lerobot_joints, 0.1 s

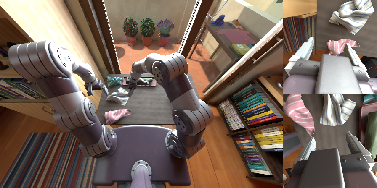R joints -29 23 26 85 25 40 -79, 429 89 171, 0 31 -95, 100 0 -1, 94. L joints 19 25 -6 124 0 37 -20, 385 303 184, 0 0 -100, 0 -100 0, 94. Torso joints 698. Base. Head 0 57. Camera 12 1 760, 54 0 -84, 0 -100 0
{"right_j1.pos": -29.4, "right_j2.pos": 22.6, "right_j3.pos": 26.1, "right_j4.pos": 85.1, "right_j5.pos": 25.1, "right_j6.pos": 40.0, "right_j7.pos": -79.0, "right_grip.pos": 100, "left_j1.pos": 19.4, "left_j2.pos": 25.1, "left_j3.pos": -6.2, "left_j4.pos": 124.0, "left_j5.pos": 0.1, "left_j6.pos": 36.7, "left_j7.pos": -19.7, "left_grip.pos": 100, "t1.pos": 698.0, "forward.pos": 0.0, "left.pos": 0.0, "turn_left.pos": 0.0, "pan.pos": 0.0, "tilt.pos": 57.4}

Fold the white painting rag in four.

{"right_j1.pos": -30.3, "right_j2.pos": 23.3, "right_j3.pos": 25.5, "right_j4.pos": 85.6, "right_j5.pos": 22.8, "right_j6.pos": 39.1, "right_j7.pos": -69.7, "right_grip.pos": 93, "left_j1.pos": 22.2, "left_j2.pos": 23.5, "left_j3.pos": -6.5, "left_j4.pos": 124.7, "left_j5.pos": 0.2, "left_j6.pos": 38.1, "left_j7.pos": -25.6, "left_grip.pos": 100, "t1.pos": 698.0, "forward.pos": 0.0, "left.pos": -0.1, "turn_left.pos": 0.0, "pan.pos": -0.1, "tilt.pos": 57.4}
